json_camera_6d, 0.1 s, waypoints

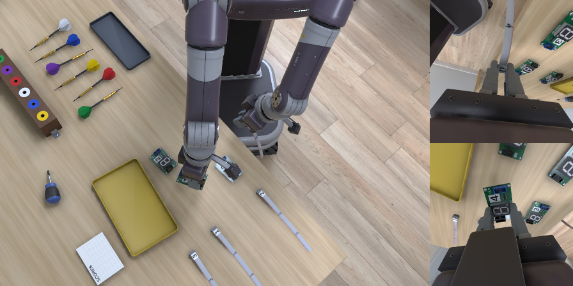R -45 87 1043, -7 50 86, 32 -81 49, 33. L 72 -64 1112, -41 14 90, -57 73 -37, 17. Camera 1077, 7 -39 -92
{"right": {"position": [-0.045, 0.087, 1.043], "rotation": [-0.946, -0.309, 0.097, 0.315, -0.811, 0.493], "gripper": 0.033}, "left": {"position": [0.072, -0.064, 1.112], "rotation": [0.709, 0.669, 0.222, -0.573, 0.731, -0.372], "gripper": 0.017}}

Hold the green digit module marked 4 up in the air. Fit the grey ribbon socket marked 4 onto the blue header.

{"right": {"position": [-0.038, 0.073, 1.003], "rotation": [-0.954, 0.166, -0.250, -0.293, -0.704, 0.647], "gripper": 0.000}, "left": {"position": [0.102, -0.075, 1.086], "rotation": [0.873, 0.280, 0.399, -0.108, 0.910, -0.401], "gripper": 0.000}}
